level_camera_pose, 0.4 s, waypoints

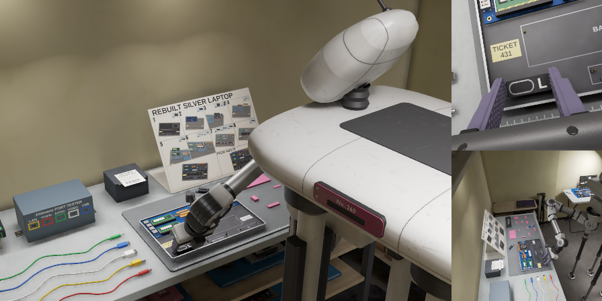R -121 922 1270, -31 82 48, 85 1 53, 50. Base. Camera 962, 0 44 90, 100 0 0
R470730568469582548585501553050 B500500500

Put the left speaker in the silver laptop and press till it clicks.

R469733568469582548585501553040
